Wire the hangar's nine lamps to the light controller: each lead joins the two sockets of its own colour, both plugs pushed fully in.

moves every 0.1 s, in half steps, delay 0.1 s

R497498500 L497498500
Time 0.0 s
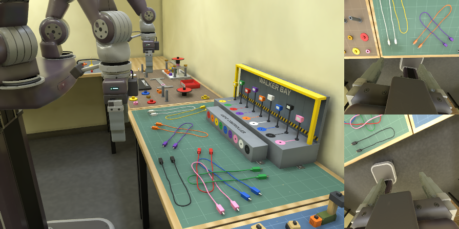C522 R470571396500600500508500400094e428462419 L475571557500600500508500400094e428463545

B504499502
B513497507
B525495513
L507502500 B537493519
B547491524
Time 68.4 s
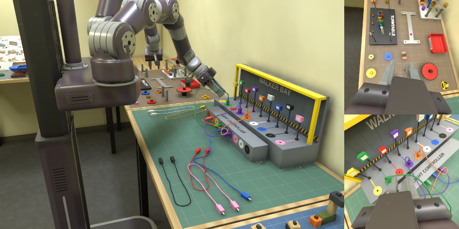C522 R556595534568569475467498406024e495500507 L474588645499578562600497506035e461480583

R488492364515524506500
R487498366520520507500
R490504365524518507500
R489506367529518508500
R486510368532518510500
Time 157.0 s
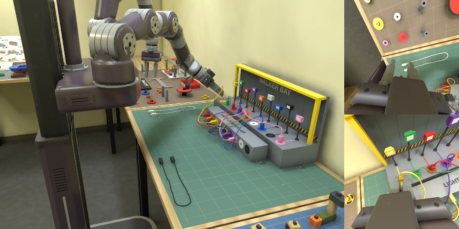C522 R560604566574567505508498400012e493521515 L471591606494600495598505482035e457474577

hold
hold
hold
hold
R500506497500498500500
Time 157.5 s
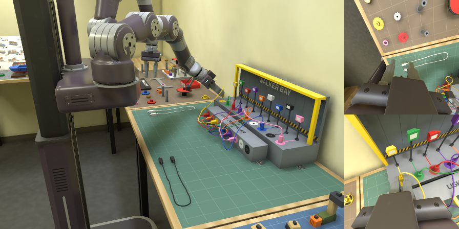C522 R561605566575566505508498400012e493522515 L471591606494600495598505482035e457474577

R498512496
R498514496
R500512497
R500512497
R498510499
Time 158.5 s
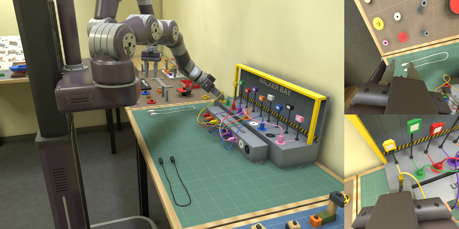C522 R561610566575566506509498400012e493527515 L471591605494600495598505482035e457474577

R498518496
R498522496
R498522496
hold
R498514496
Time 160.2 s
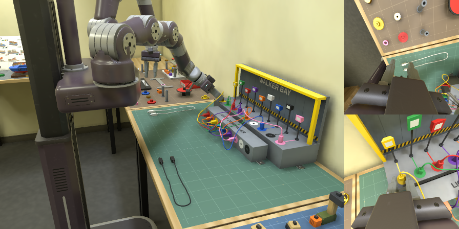C522 R559609566574566506509498400024e493525515 L471591606494600495598505482035e457474577

R456454496498490506500
R448448497495480511500
R428450501491464516500
R408458501488448521500
R397470500486438520500
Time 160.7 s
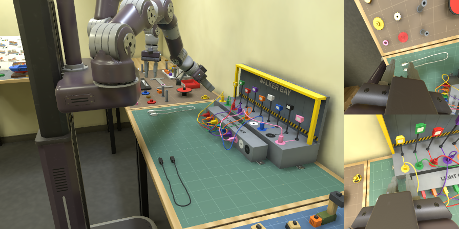C522 R543597567563575520535495407024e487502512 L471591606494600495598505482035e457474577

R394482501487434518512
R398492502486432512500
R406500502487430508500
R414506500486430502500
R420508499484430498500
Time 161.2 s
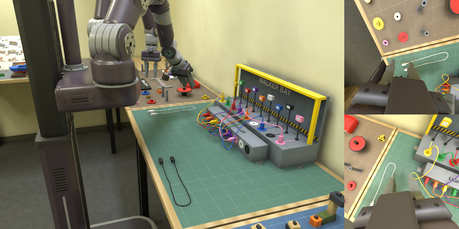C522 R517595568536583542584491447036e482490506 L471591606494600495598505482035e457474577

R427510500485432494500
R433514501484432491500
R440516499485432487500
R444516500483432486500
R450516499483434483500
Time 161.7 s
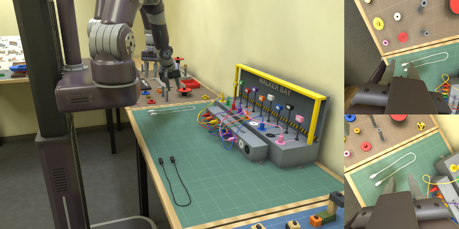C522 R500599569516588545597478509036e478491504 L471591605494600495598505482035e457474577

R456518500483436483500
R460518501483436483500
R462520498480434483500
R465520497480436483500
R468522497480438483500
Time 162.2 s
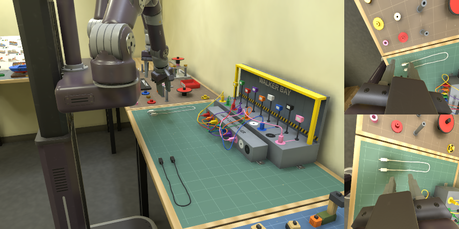C522 R489605569505593535569471566036e476493510 L471591606494600495598505482035e457474577

R471522496480436483500
R475524497479436485500
R475526497479436488500
R478528497478436489500
R481530496477436491500
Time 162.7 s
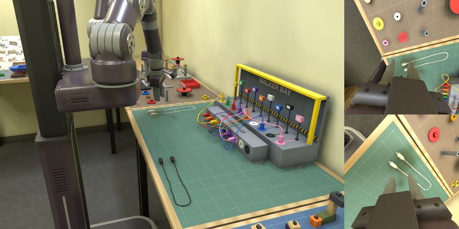C522 R482612569501598518514482597036e473501515 L471591606494600495598505482035e457474577

R482532497477436494500
R485532497481440496500e495542528 Le497502500
R489534495484448498500
R491538496488466499500
R494538498494484501500
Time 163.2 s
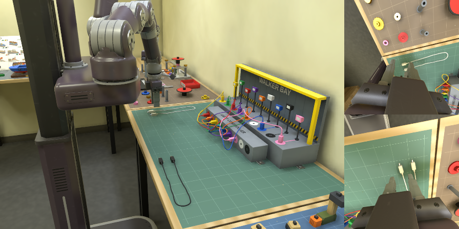C522 R479622568500600500464500593036e471513521 L471591606494600495598505482035e457474577

R497520498
R500506497
hold
hold
R496510499500500500490
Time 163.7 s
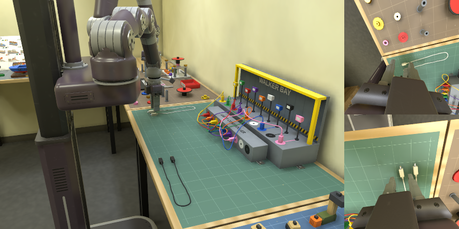C522 R479625568500600500462500593036e471516521 L471591605494600495598505482035e457474577

R496526499
R497532498
R498528499
R498522499
R500514497
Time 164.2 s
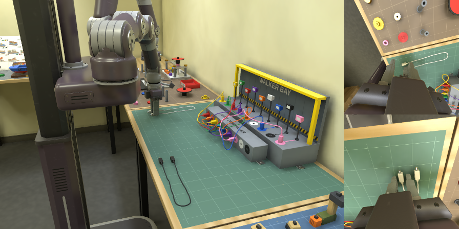C522 R478632568500600499462500593026e471524522 L471591606494600495598505482035e457474577

R500506497
hold
hold
R498498499502498501474
hold
R500498497500500500500
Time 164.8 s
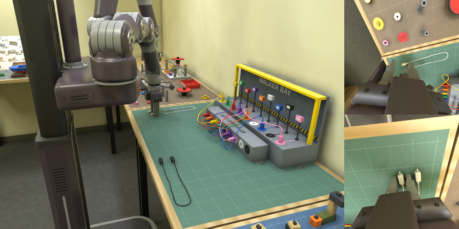C522 R478633569499600500462499592013e471524522 L471591606494600495598505482035e457474577

hold
hold
hold
R499476487497508498500
R501452471492518494500
R504436439483536490500
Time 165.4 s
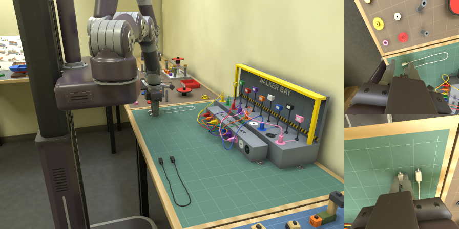C522 R478630567500600499466501594012e471519521 L471591606494600495598505482035e457474577

R508432405473554486500
R515436386471562482500
R521446377472564480500
R526454374475564480500
R530460374479564481500
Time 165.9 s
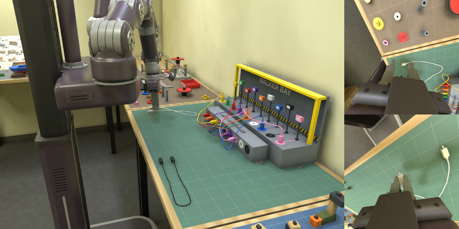C522 R482615541508597476517523596012e472499516 L471591605494600495598505482035e457474577

R536464376486566482500
R541468377490568483500
R545472380493568485500
R552476385498572486500
R555480394501572488500
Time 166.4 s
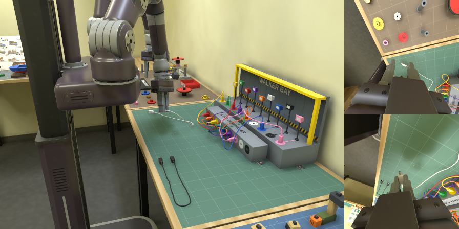C522 R494606509501593464572524565012e485487505 L471591605494600495598505482035e457474577

R558484401503572490500
R562488412504572491500
R565492421507572490500
R570496432505572489500
R576498438505572489500
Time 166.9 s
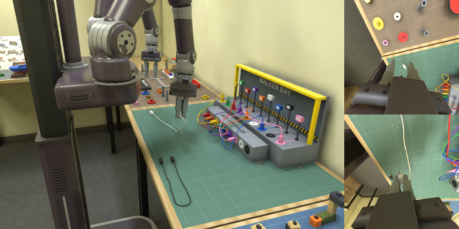C522 R511603487487595473599515505012e506482486 L471591606494600495598505482035e457474577

R577502447505572489500
R580504453505572486500
R583508463504572483500
R585512470504572481500
R585518480504570481500
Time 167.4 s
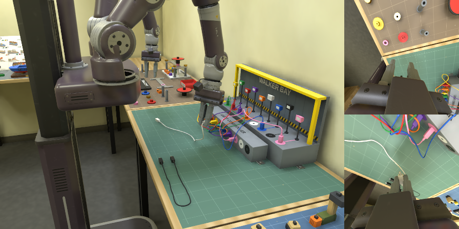C522 R533605475485598488582506442012e519484470 L471591605494600495598505482035e457474577

R582522487505568479500
R573526493507564480500
R561530497507556483500
R543530501505542486500
R528530502504528491500
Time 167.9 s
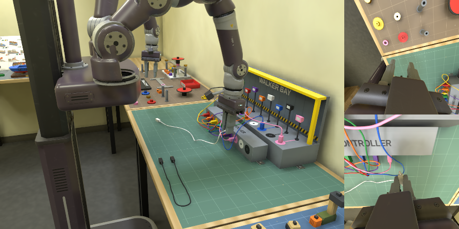C522 R553612473497600499538500407012e526492465 L471591605494600495598505482035e457474577

R513534502503514495500
R504540498
R500542497
R498540499
R498530499
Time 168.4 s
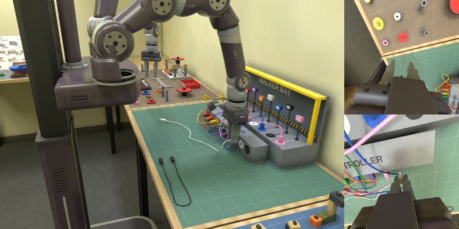C522 R555623474499600500529500404012e529502466 L471591605494600495598505482035e457474577

R498520499
R498510499
hold
hold
R499494494501500498500
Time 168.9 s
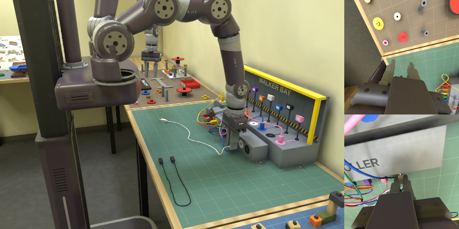C522 R555627474499600500529500404012e530505466 L471591605494600495598505482035e457474577

R500490493
R501492496
R503496500498502499500
R506498502
R509498501
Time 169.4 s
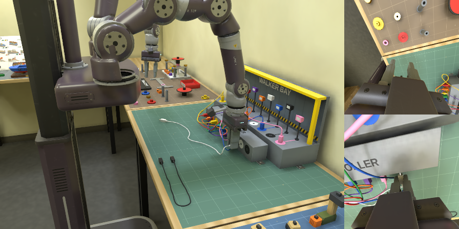C522 R556626474501600500528500404012e530504466 L471591605494600495598505482035e457474577

R512498501
R512498501
R507498500
hold
R504498501
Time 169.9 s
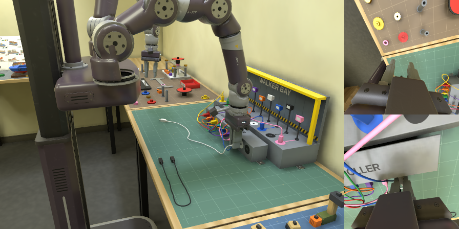C522 R558626474500600500528500404012e530505466 L471591605494600495598505482035e457474577

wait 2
R509498501
R515498503
R523498506
R530500506
R528500505
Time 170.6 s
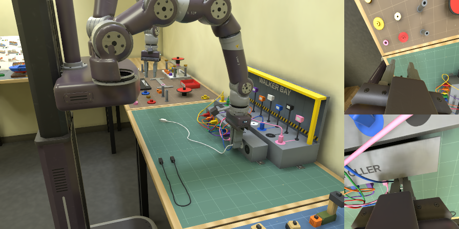C522 R559626474498600499528500404012e531506466 L471591605494600495598505482035e457474577

hold
R519500504
hold
L502498497500502503500
R509498501 L505498493500514507500
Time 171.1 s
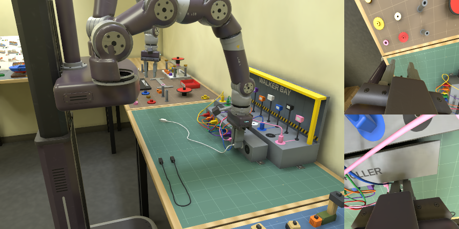C522 R560626475499600499528500404012e531506466 L471591605494600495598505482035e457474577

R500496500503500495512 L508500486499528512500
R498496499502500497500 L513506465496546519500
R494496498 L515512447493562524500
R497480498 L519518432490568525500
R495462497 L522522425487568525500
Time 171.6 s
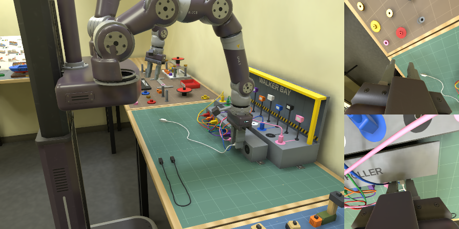C522 R560625475500600500528500404024e530503466 L475593597476597498582519446035e468477572

R486440495 L525528417485568524500
R474422492502502504500 L526532411484568523500
R453412484511510513500 L525536405482568522500
R431412473517518522500 L526540401481568521500
R420418461520522524500 L526546398481568521500
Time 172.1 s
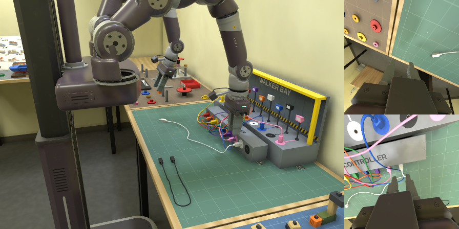C522 R552606472496600505523506403024e523484459 L483602574456589507527520406035e488487557

R415426450520524524512 L526550401481568521500
R419436438519526521500 L521554415480562518500
R425444425518528515500 L515556430481554516500
R436454413513530509500 L510550455486540512500
R451464404507532505500 L505540476490526507500
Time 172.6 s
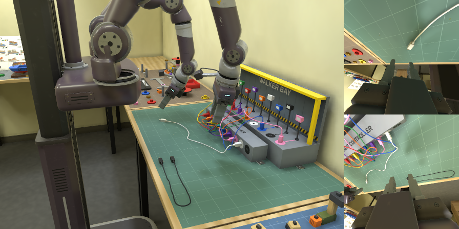C522 R533588455484595525497525403036e511469440 L489616551447582521468504405035e500504536

R465474394498532503500 L501524491493512503500
R479482385490532500500
R495494379478532499500
R508504378470530501500
R518514388466528500500
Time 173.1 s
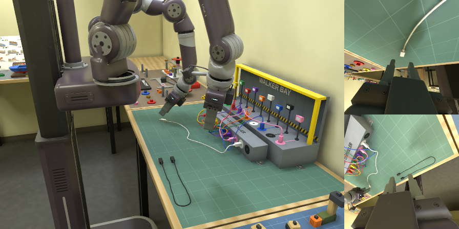C522 R528584425492597522469518407036e504465424 L490621549447582523460500408035e501507535

R522524403466524500500
R520532431476516500500
R513532460488508499500 L497500500
R504520483
hold
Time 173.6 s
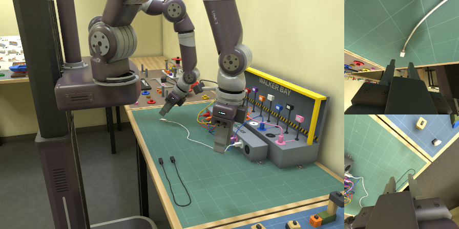C522 R533591406494600504454501411036e508471418 L490621549447582523460500408035e501507535

R497498500
hold
hold
hold
R499498502
R499498504
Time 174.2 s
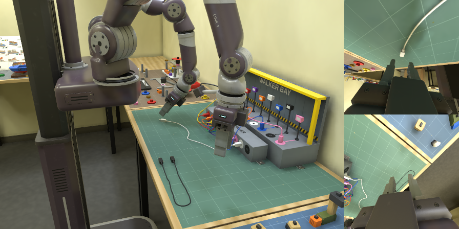C522 R533591406494600504454501411036e508471418 L490621549447582523460500408035e501507535

L498500503
hold
L499498502
hold
L499508502501500498490
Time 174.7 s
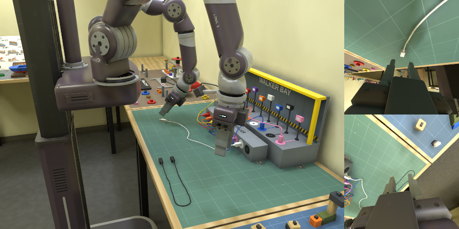C522 R533591406494600504455500411036e509471419 L490621549447582523460500408035e501507535

L499522502500502497500
L500532500
L500536500
L499532502
L499520502
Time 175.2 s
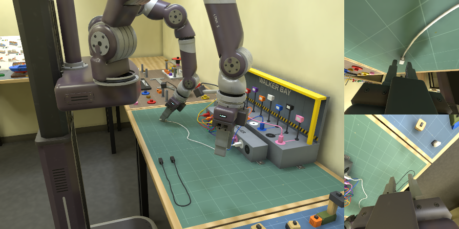C522 R533591406494600504455501411036e509471419 L490629549448582523459500409025e503515535

L497510500
L497504500
hold
hold
L499498502498500499474
hold
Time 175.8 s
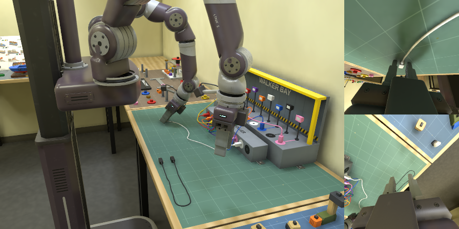C522 R533591406494600504455501411036e509471419 L490630549448582523459500409025e503516535

hold
hold
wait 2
L506478492
L517454480501500498500
L534434463497498490500
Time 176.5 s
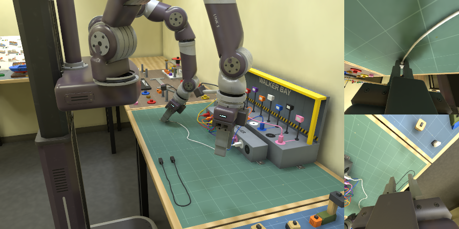C522 R533591407494600504455500411036e509471419 L492627548449583523459500409011e502511534

L550422447492496484500
L562422436486496475500
R497498500498500499500 L570430432483494468500
L577438429481494465500
L582444426481492462500
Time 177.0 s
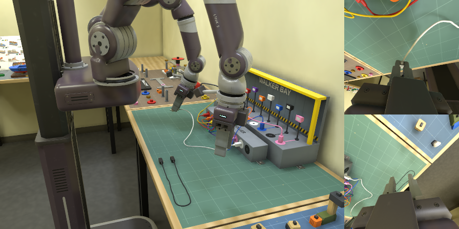C522 R533591406494600503455500411036e508471419 L508608532468594513462500407011e495490527

L588448425480492459500
L591452423480492456500
L596456423477492452500
L599460426480492449500
L605464427481492447500
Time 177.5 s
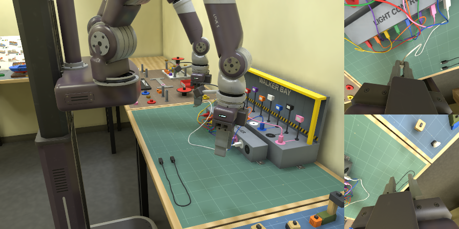C522 R533591406494600503455500411036e508471419 L533595512507600495468498405011e489481522

L608470430480490445500
L612476435483490441500
Re501500498 L615484442485490438500e496554478
L619502457487488435500
L613518475487486435500
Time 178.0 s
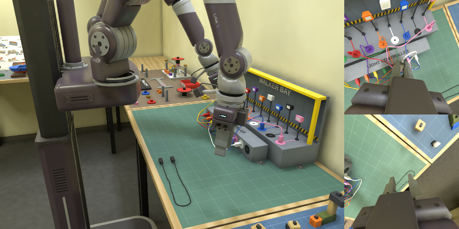C522 R533591406494600503455500411036e509471419 L563590495556581485476499403011e490491516

L586538502489490446500
L556552528492494463500
L531550536495496479500
Re502502497 L511538532e504554518
R496498502 L501520520
